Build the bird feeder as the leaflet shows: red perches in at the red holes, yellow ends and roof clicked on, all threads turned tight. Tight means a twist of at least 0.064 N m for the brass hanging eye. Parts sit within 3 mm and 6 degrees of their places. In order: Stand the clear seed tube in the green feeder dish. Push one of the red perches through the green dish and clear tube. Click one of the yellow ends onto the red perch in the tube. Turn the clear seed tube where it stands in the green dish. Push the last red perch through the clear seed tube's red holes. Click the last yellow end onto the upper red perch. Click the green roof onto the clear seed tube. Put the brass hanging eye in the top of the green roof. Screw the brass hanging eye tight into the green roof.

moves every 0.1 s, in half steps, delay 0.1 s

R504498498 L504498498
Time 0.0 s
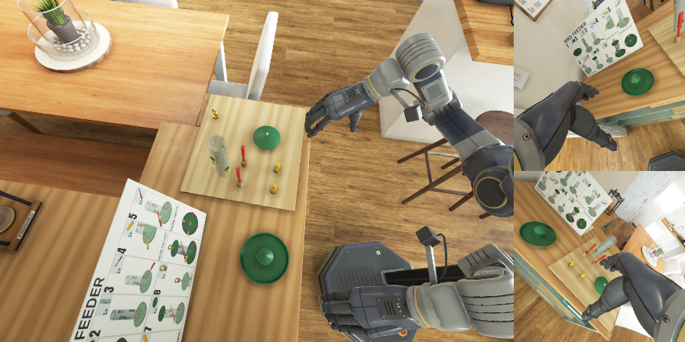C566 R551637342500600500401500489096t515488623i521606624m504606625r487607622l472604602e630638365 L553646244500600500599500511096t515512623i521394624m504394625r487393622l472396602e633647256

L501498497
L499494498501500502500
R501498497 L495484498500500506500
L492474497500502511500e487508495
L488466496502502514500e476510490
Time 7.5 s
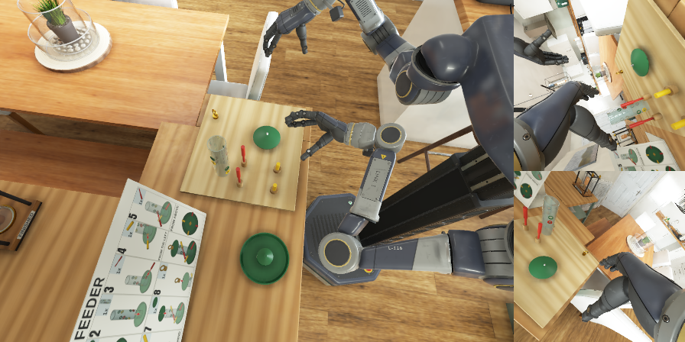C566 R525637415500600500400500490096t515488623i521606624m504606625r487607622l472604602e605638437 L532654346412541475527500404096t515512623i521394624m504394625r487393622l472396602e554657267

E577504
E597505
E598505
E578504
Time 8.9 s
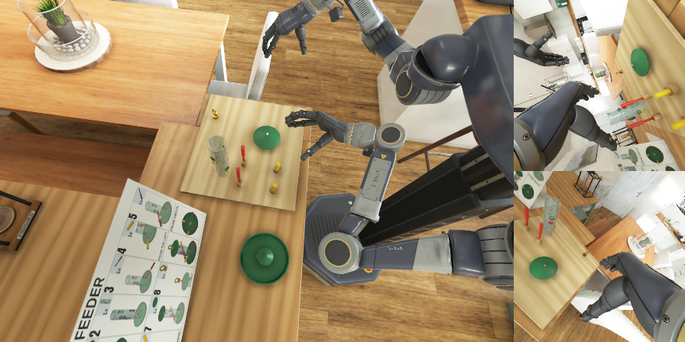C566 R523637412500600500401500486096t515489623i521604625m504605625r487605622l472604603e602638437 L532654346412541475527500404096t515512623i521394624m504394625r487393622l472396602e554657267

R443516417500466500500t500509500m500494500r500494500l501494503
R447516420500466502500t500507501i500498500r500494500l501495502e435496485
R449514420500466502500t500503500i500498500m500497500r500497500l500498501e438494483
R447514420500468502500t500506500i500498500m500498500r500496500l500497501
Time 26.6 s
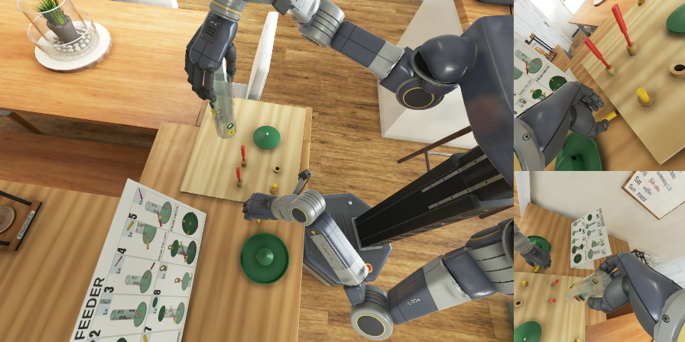C566 R481606349501600500441501419050t515513625i521578625m504578625r488571622l472572609e544604402 L507696305500600499593500463026t515474624i521432626m504433625r488432622l472430609e573673235

hold
L502500498500500500500
R500500498
R500502498
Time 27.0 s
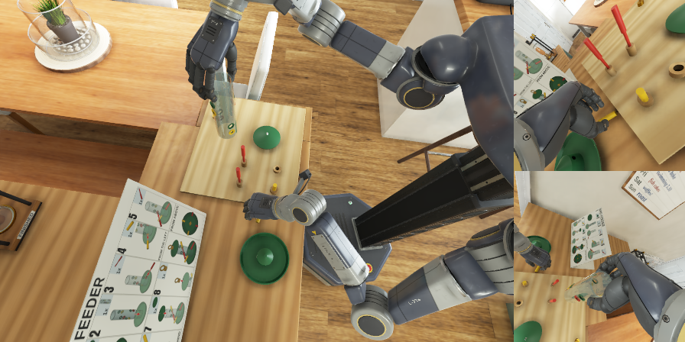C566 R482606349501600500441501419050t515513625i521578625m504578625r488571622l472572609e544604402 L507696305499600499593500463026t515474624i521432626m504433625r488432622l472430609e574673235

hold
hold
hold
L502516498
L502534498502502498500
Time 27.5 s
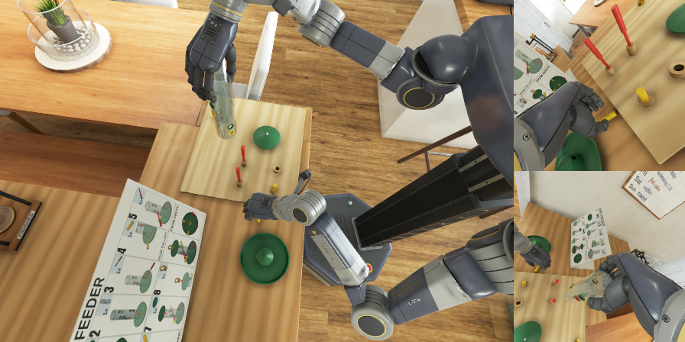C566 R481606349501600500441501419050t515513625i521578625m504578625r488571622l472572609e544605402 L507696305499600499593500463026t515474624i521432626m504433625r488432622l472430609e574673235

L502540498e517510496
L501534496
L500522498
hold
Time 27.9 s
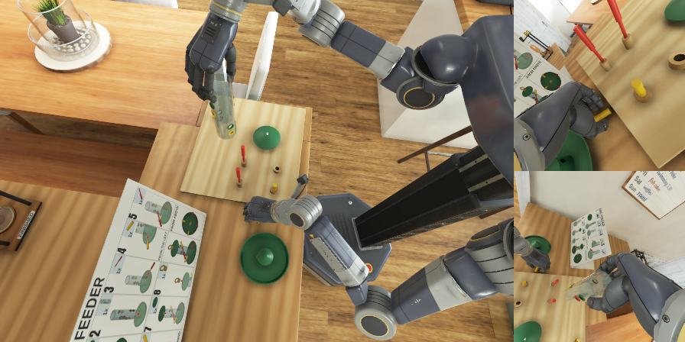C566 R481606348501600500441501419050t515513625i521578625m504578625r488571622l472572609e544605402 L507704305500600499593500462026t515474624i521432626m504433625r488432622l472430609e577675235

hold
Lt500496500i501505500m500504500r500506500l501506500
hold
Lm500505500l500506500
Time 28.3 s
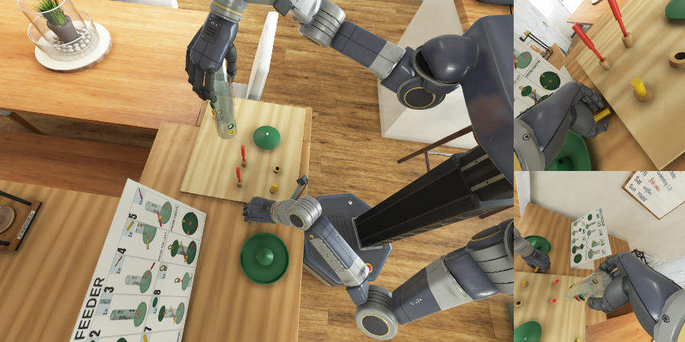C566 R482606348501600500441501419050t515513625i521578625m504578625r488571622l472572609e544605402 L507704305500600500593500462026t515474624i521433625m504433625r488433622l472431610e577675235

Lt500496500i500506500m500505500r500506500l500506500
L506506499t500496500i500506500m500505500r500506500l500506500
Li500506500m500505500r500506500l500506500
Lt500496500i500508499m500505500r500506500l500506500
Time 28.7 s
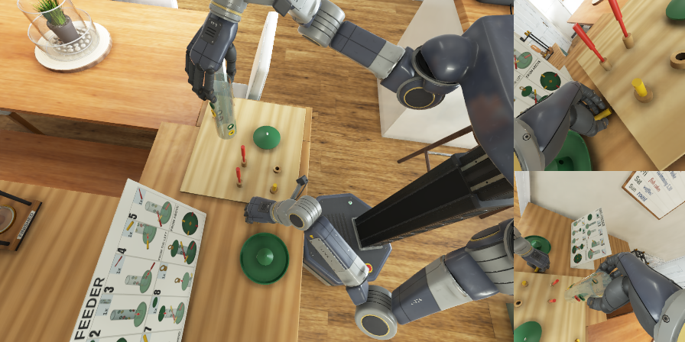C566 R481606349501600500441501419050t515513625i521578625m504578625r488571622l472572609e544605402 L507704305499600500593501462016t515469624i521437626m504440625r487441622l472440610e577675235

Lt500496500i500509499m500505500r500506500l500506500
Lt500501500i499509499m501500500
Lt500499500i499504499m500501500r500501499
Lt501493498i499504498m500501499r500502499
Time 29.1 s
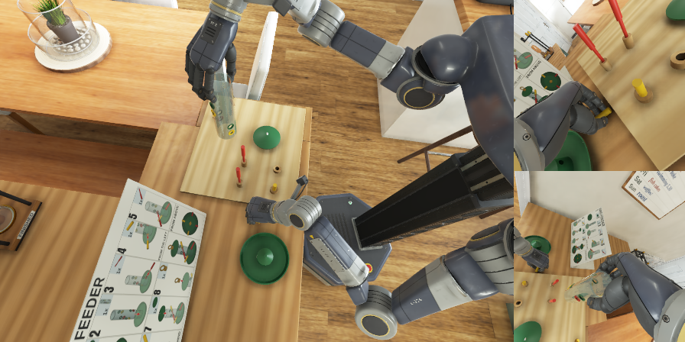C566 R481606349501600500441501419050t515513625i521578625m504578625r488571622l472572609e544605402 L507704305499600500593501462010t515468625i522442627m504444626r487447622l472447610e577675235

Lt501489497i500505498m500503499
Rt503523496 Lt501490497m500502499r501500500
Li500506498m500503499r500501500
Lt500492498
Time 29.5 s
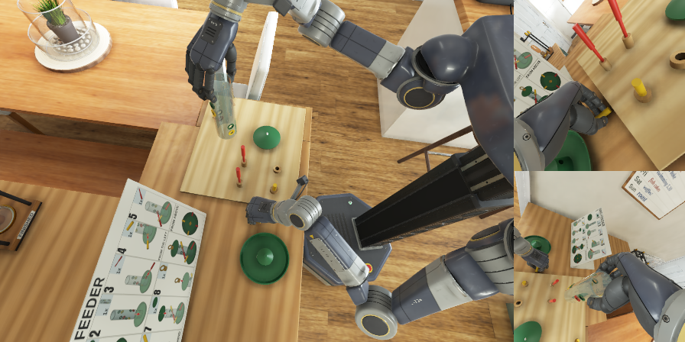C566 R481606349501600500441501419050t515513625i521578625m504578625r488571622l472572609e544605402 L507704305499600500593501462009t515467624i521442626m504444625r487448622l472448610e577675235

hold
hold
Rt500522496 L504492499
L503478496
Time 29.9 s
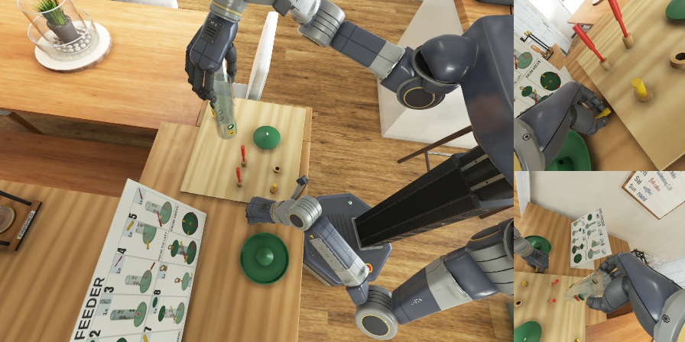C566 R481606349501600500441501419050t517513625i521578625m504578625r488571622l472572609e544605402 L507704305499600500593501462009t515467624i521442626m504444625r487448622l472448610e577675235

L485474494
L471482490
L463488487
L462494487502506500500
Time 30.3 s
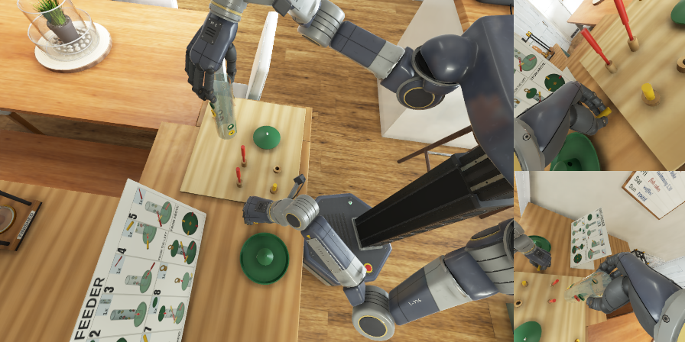C566 R481606348501600500441501419050t516513624i521578625m504578625r488571622l472572609e544605402 L504700304500600500593500462009t515467624i521443626m504444625r487448622l472448610e574673235

L475496490502540500500
L495498495500576500500
L503498496500590500500
L502498498500594500500
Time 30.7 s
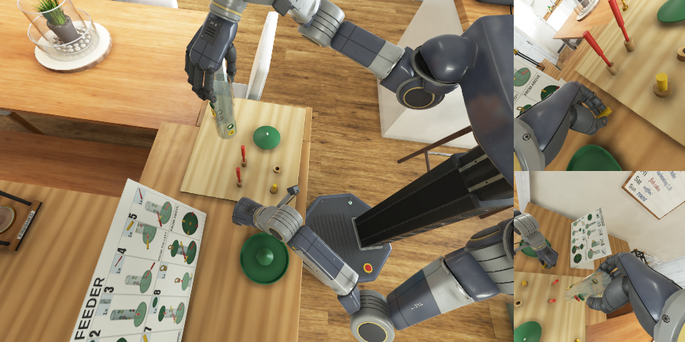C566 R481606349501600500441501419050t516513624i521578625m504578625r488571622l472572609e544605402 L498700302501600500577499436009t515467624i521443626m504444625r487448622l472448610e570668232

L500498500502594500500
L502498500502594500500
L504498501502594502500
Rt499522496 L504498501502594502500
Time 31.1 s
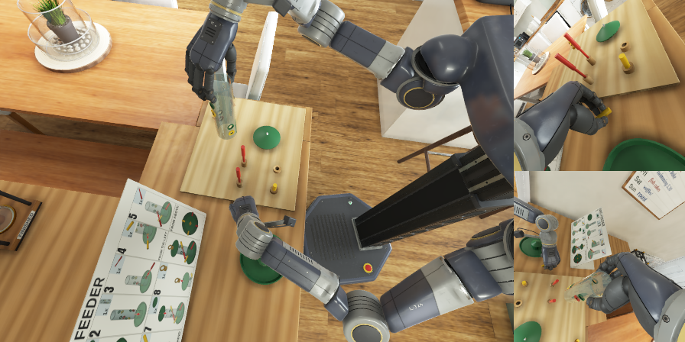C566 R481606348501600500441501419050t516513624i521578625m504578625r488571622l472572609e544605402 L498700302501600499525499403009t515467624i521443626m504444625r487448622l472448610e561659233

L502498500500592500500
L502498500500584500500
L502506498500554500500t499491498r501502499
L505516497
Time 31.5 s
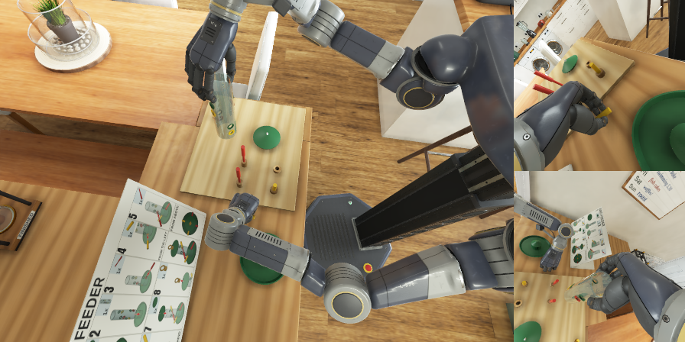C566 R481606348501600500441501419050t515513624i521578625m504578625r488571622l472572609e544605402 L498699302500600500449500414009t515467624i521443626m504444625r487448622l472448610e550647249

L505520497
L503518496
L503510496m500502499r500501500
hold
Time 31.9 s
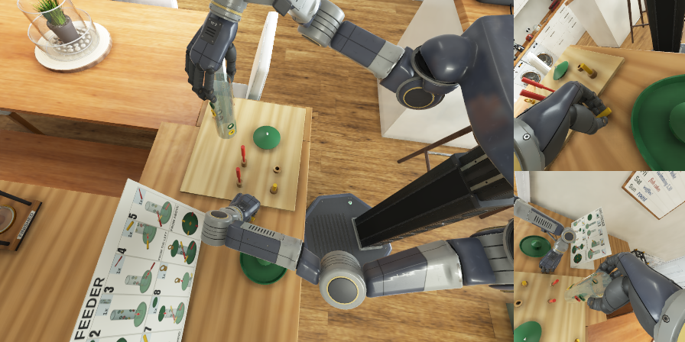C566 R481606349501600500441501419050t514513624i521578625m504578625r488571622l472572609e544605402 L498703302500600500442500418009t515467625i521443626m504445625r488448622l472448610e549646253

Rt502523496
hold
hold
hold
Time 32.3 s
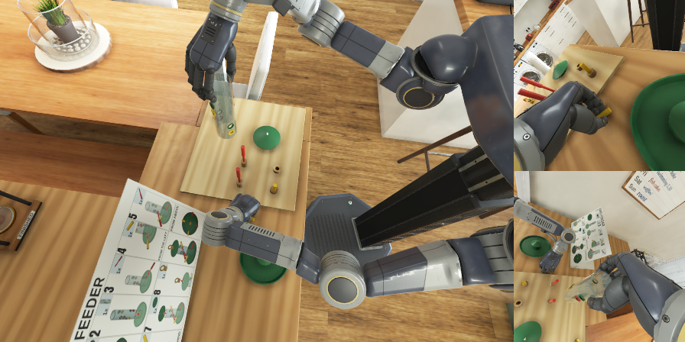C566 R481606349501600500441501419050t515513624i521578625m504578625r488571622l472572609e544605402 L498704302500600500442500418009t515467625i521443626m504444625r488448622l472448610e549646253

L504500499
hold
L504500499
hold
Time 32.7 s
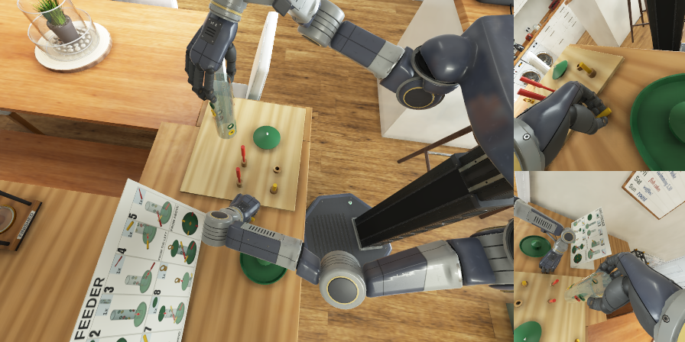C566 R481606349501600500441501419050t515513624i521578625m504578625r488571622l472572609e544605402 L498704302500600500442500418009t515467625i521443626m504445625r487448622l472448610e549646253

hold
Lt499495499i500502500m500501500
Lt500499500i500501500m500501500r500501500
Lt500501500i500499500m500499500r500498500l500498500
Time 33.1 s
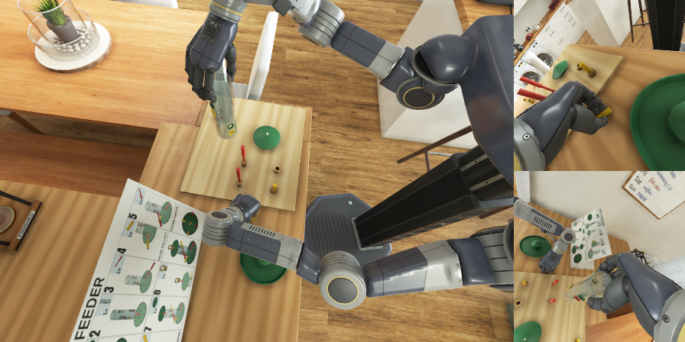C566 R481606349501600500441501419050t515513624i521578625m504578625r488571622l472572609e544605402 L498704302500600500442500418009t515467625i521443626m504444625r488448622l472448610e549646253

Lt500503500i500497500m500497500r500497500l500497500
Lt500504500i500496500m500495500r500495500l500495500
Lt500506500i500491500m500491500r500490500l499491500
Lt500508499i500489499m500491500r500489499l500486500
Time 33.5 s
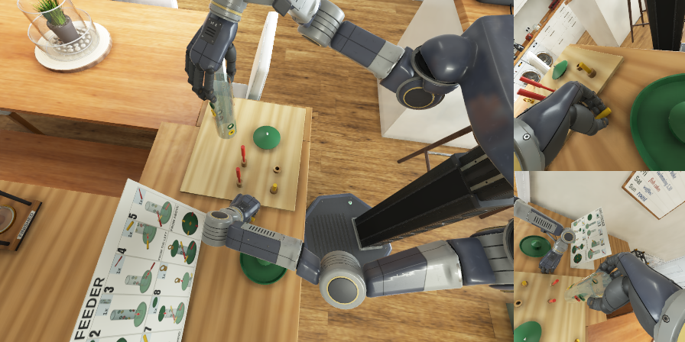C566 R481606349501600500441501419050t515513624i521578625m504578625r488571622l472572609e544605402 L498704302500600500442500418015t515471625i521440626m504441625r487445622l472444610e549646253

Li500489499r500490500
Lr500493500l501492500
Lt500498500i499500500
L504490501i500503500e496488499
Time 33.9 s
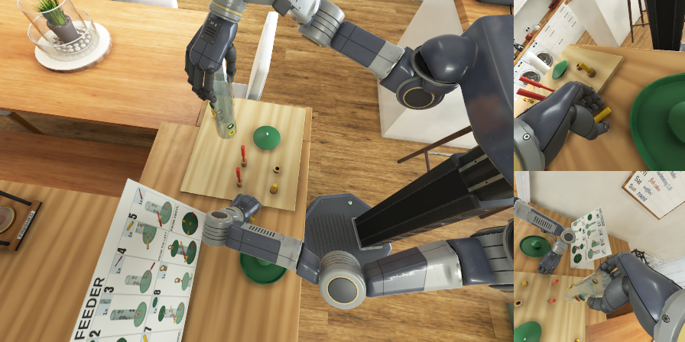C566 R481606349501600500441501419050t515513624i521578625m504578625r488571622l472572609e544605402 L498704302500600500442500418031t515477624i521429625m504433625r487433622l472431610e549646253

L504474499
L502462498t500498500i500502500
L502458498
L502466498500482500500
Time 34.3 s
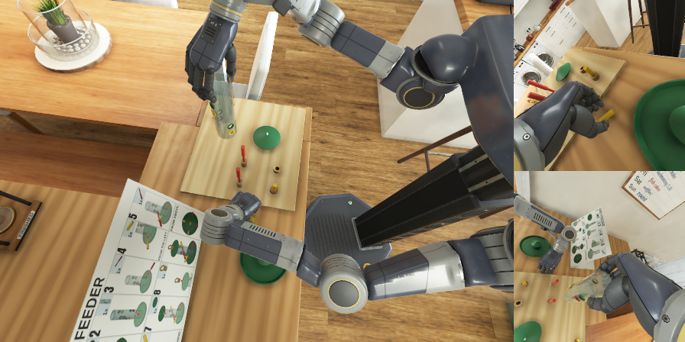C566 R481606349501600500441501419050t515513624i521578625m504578625r488571622l472572609e544605402 L498698302500600500442500418027t515474624i521432625m504433625r487432622l473430610e548644251

L502484498500444500500
L505496497500414500500
L505498497502402502500e558558419
L504498499502398502500
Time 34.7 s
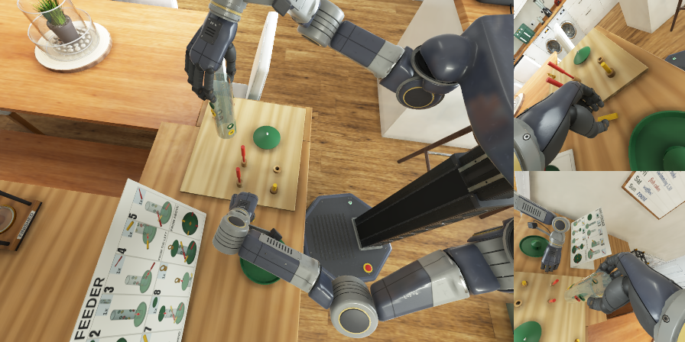C566 R481606349501600500441501419050t515513624i521578625m504578625r488571622l472572609e544605402 L498695302500600499487499401026t515474624i521432625m504433625r487432622l473430610e554651240

L504498501502400500500
L504498503502404500500
Rt503523497m500491498 L504498503500404498500
R502498500 L502498500500402498500
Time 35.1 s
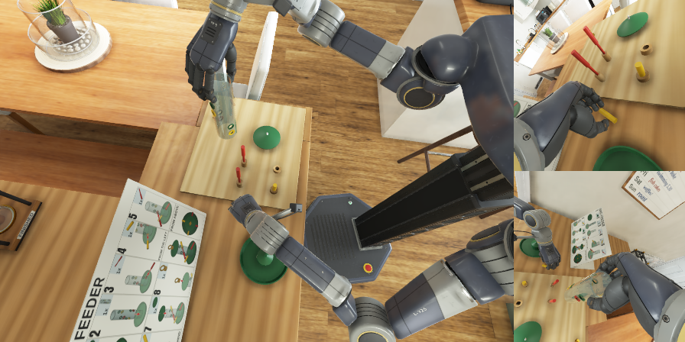C566 R481606348501600500441501419050t515513624i521578625m504578625r488571622l472572609e544605402 L498695302499600500551500414026t515474624i521432625m504433625r487432622l473430610e566662229

L502498500500400500500
L502500500500400500500e492516541
Rt500522496 L502500500500398500500
L502500500498398500500
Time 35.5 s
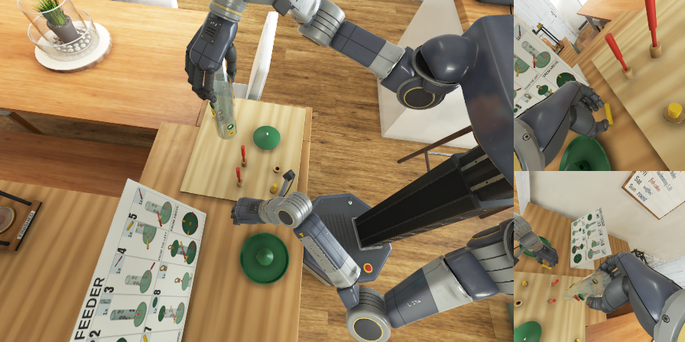C566 R481606349501600500441501419050t517513625i521578625m504578625r488571622l472572609e544604402 L498695302500600501598500482026t515474624i521432625m504433625r487432622l473430610e568667234

L500500498498398500500e463488578
L500498498498398500500
L502498498498398500500
L506500499500406500500
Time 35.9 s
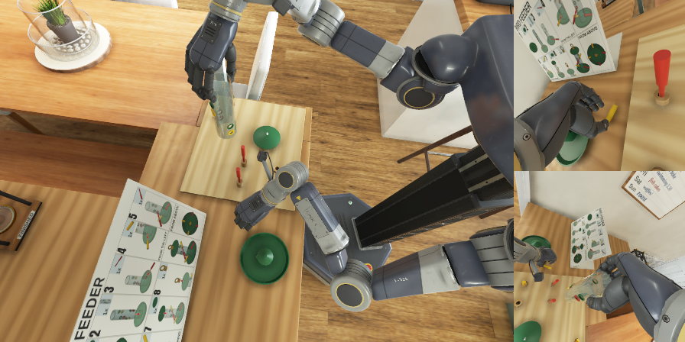C566 R481606349501600500441501419050t516513625i521578625m504578625r488571622l472572609e544604402 L498695302500600501583500556026t515474624i521432625m504433625r487432622l473430610e562666250

L506500497505436507500
L507502495508468513500e501504508
L505504493510482516500
L505502493510486516500
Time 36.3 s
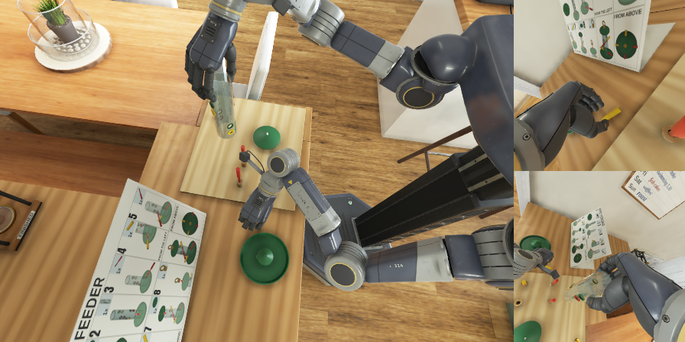C566 R481606349501600500441501419050t516513625i521578625m504578625r488571622l472572609e544605402 L498696302492600504552500585026t515474624i521432625m504433625r487432622l473430610e559665261

L505502497505492509500
Rt499522496
L502500500500500500500
L502498498
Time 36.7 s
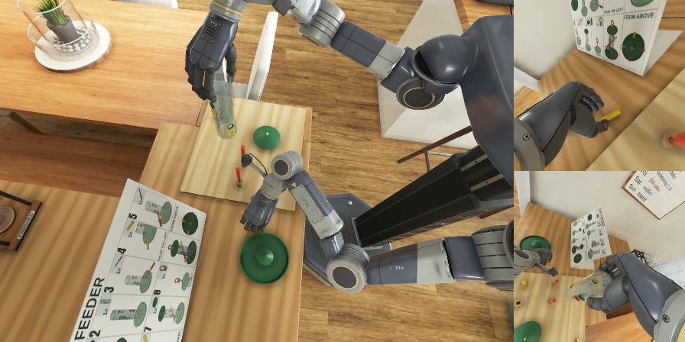C566 R481606349501600500441501419050t515513624i521578625m504578625r488571622l472572609e544605402 L498696302486599507548500588026t515474624i521432625m504433625r487432622l473430610e561667260

L503502496
L503518496502498500500
L502532498502498502500
L500536500502498502500
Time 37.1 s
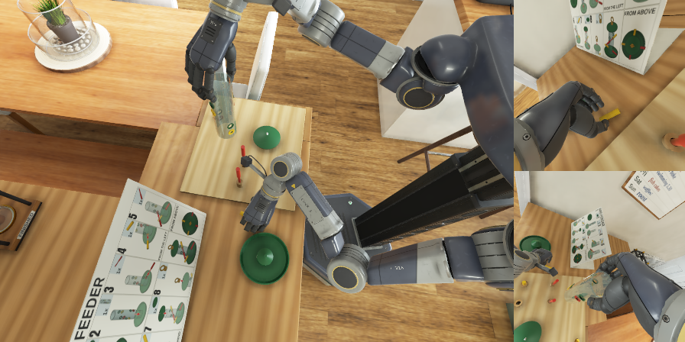C566 R481606349501600500441501419050t515513624i521578625m504578625r488571622l472572609e544605402 L498698301486599508547500588026t515474624i521432625m504433625r487432622l473430610e562667260

L500532500502498502500
L502520498
hold
hold
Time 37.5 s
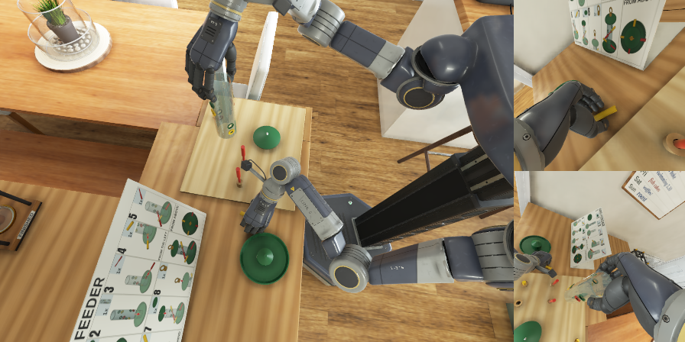C566 R482606349501600500441501419050t515513624i521578625m504578625r488571622l472572609e544605402 L498704301484598508546500589026t515474624i521432625m504434625r488432622l473430610e564670260

Lt500495500i500504500m500504501r500505500l500505500
hold
L504506501502500500500i500504500r500505500l500505500
L504506501t500496500i500504500m500504500r500505500l500506500
Lt500496500i500504500m500504500r500505500l500506500
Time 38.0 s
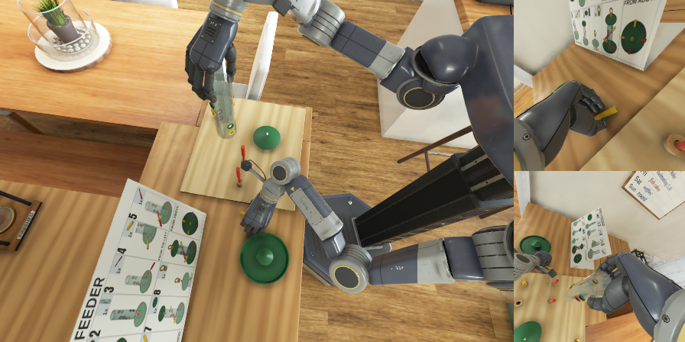C566 R481606349501600500441501419050t515513624i521578625m504578625r488571622l472572609e543605402 L497704301484598508546501589018t515469624i521436625m504436625r488437622l473435610e564670260

Lt500496500i500504500m500504500r500505500l500506500
Lt500496500i500504500m500504501r500505500l500506500
Rt502523497 Lt500496500i500504500m500504501r500505500l500506500
Lt500499500i501500500m500499501r500503500
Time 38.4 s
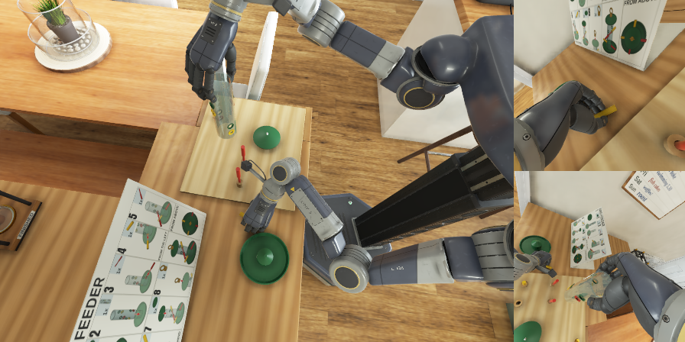C566 R481606349501600500441501419050t515513624i521578625m504578625r488571622l472572609e544605402 L497704301484598508546500589011t515466624i521440625m504440625r488442622l472442610e564670260

Lt500495498i500501499m500499500l500499499
Lt501492497i500503498m500500499
Lt501493498
Li500505499m500502500r500501500
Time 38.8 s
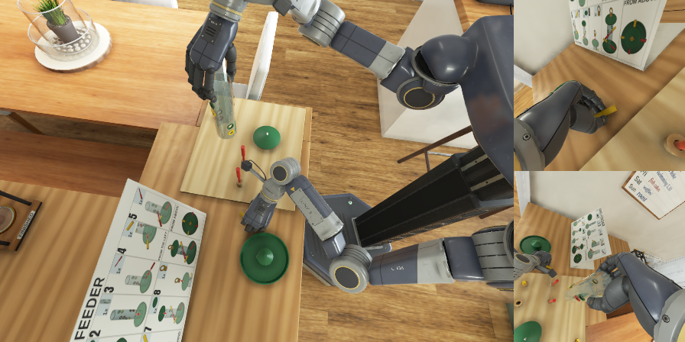C566 R481606349501600500441501419050t515513625i521578625m504578625r488571622l472572609e544605402 L497704301484598508546500589009t515464624i521440625m504440625r488445622l472444609e564670260

hold
Ll500501500
L504500501
L504482501
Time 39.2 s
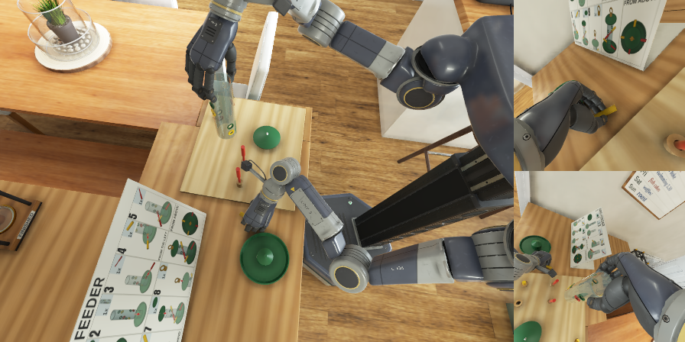C566 R481606349501600500441501419050t515513625i521578625m504578625r488571622l472572609e544605402 L497704301484598508546500589009t515464624i521441625m504440625r488446621l472443609e564670260

L504460501
L502448500
R508502489500502500500 L505448491500504500500e485482490
R518520456500506500500e498512500 L516444460497516504500e500496454
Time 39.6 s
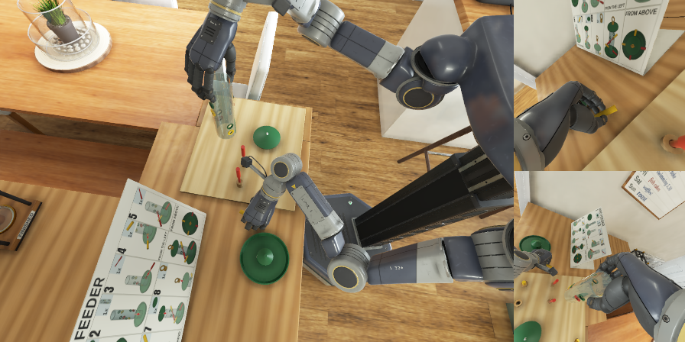C566 R481606349501600500441501419050t515513625i521578625m504578625r488571622l472572609e544605402 L498698302484598508546500589009t515464624i521441625m504440625r488446621l472444609e562668260

R529538421500510500500e495522495 L524442429495526505500e519512424
R535544406500512500500e490526486 L528442415495530505500e528514417
R535544406500512500500e487524480 L528442415495532505500t500493498m500503499e534512418
R535544410500512500500e484518473 L530450417495534507500e543512421
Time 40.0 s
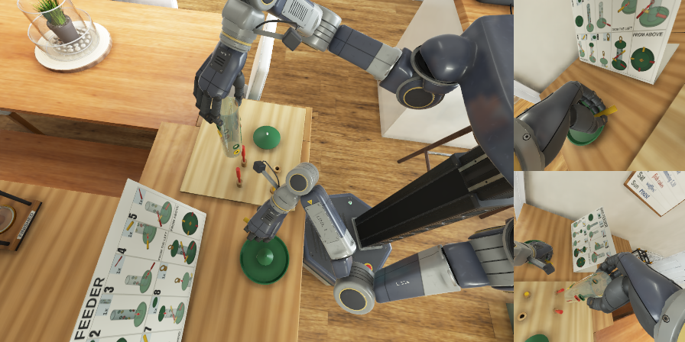C566 R486614335501600500436501423050t515513625i521578625m504578625r488571622l472572609e542609401 L502684289482598509560504580009t515464624i521441625m504440625r488446621l472444609e565669246

R535544412500512500500e482514467 L528462419495532507500e553514423
R533544410500514500500e483512465 L528480419495532505500
R533544410500514502500e480506455 L528496419495532505500
R535544410500512502500e481506451 L528516417495532505500
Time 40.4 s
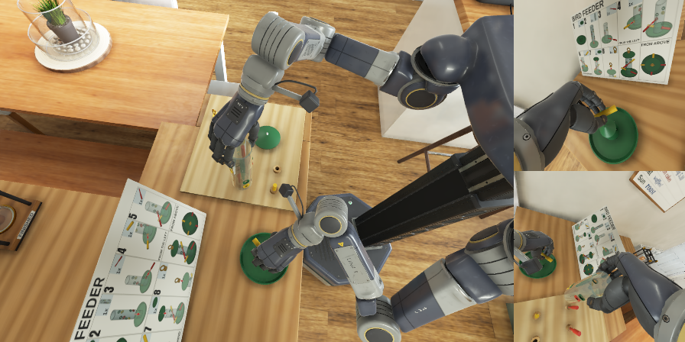C566 R493624314501600500428501430050t515513625i521578625m504578625r488571622l472572609e539612394 L507676270480597510578510561008t515464624i521441625m504440625r488446621l472444609e578672229

R535546412500512500500e481510447 L528534417495532505500
R532544414500512500500e482506439 L528546419495530505500e637550513
R532542416500512500500e485506435 L527552421495530507500e630558567
R532542416498512500500e487506432 L528554419495532507500e607550590
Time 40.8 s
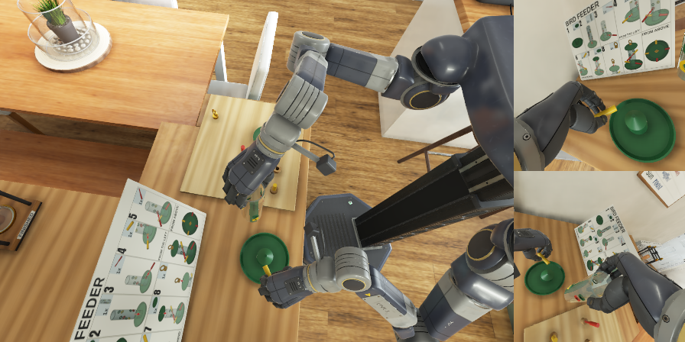C566 R500635294501600501422501437050t515513625i521578625m504578625r488571622l472572609e535613382 L513683252478597512590515540008t515464624i521441625m504440625r488446621l472444609e605682224

R532544416498512500500e490506426 L525552423495530507500e573528571
R532544414500512500500e495506423 L517530452495516505500
R531542420500512502500t500522496 L506510483e509502507
R519524452 Le500494500
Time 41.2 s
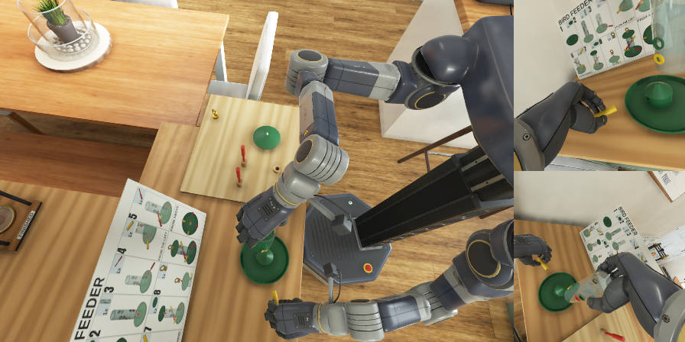C566 R507643277501600500417501444050t515513625i521578625m504578625r488571622l472572609e532614366 L518693238476596514595521522008t515464624i521441625m504440625r488446621l472444609e622690239

R508506487500502500500
hold
hold
L504498501500502500500
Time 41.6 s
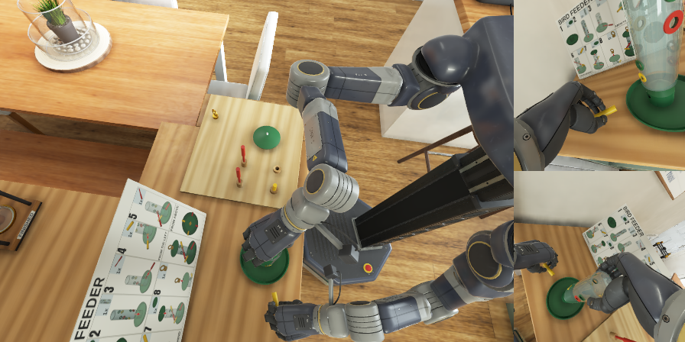C566 R510648268501600501415501448050t515513625i521578625m504578625r488571622l472572609e532614359 L518693237476596514595521521008t515464624i521441625m504440625r488446621l472444609e622689239

hold
R502496502
hold
hold
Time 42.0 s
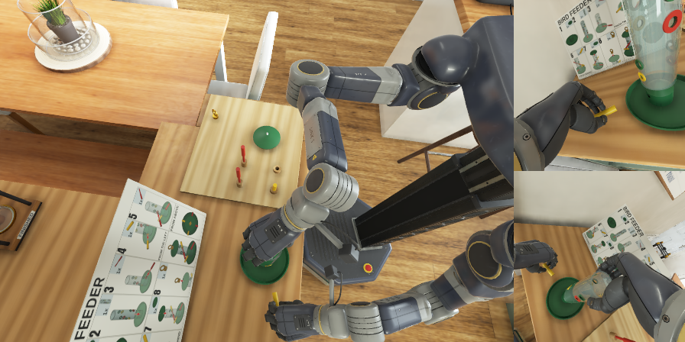C566 R510648268501600500415501447050t515513625i521578625m504578625r488571622l472572609e532614359 L518693237476596514596521520008t515464624i521441625m504440625r488446621l472444609e622689239

R503498505 Lt501493498i499504499
hold
hold
R502514502
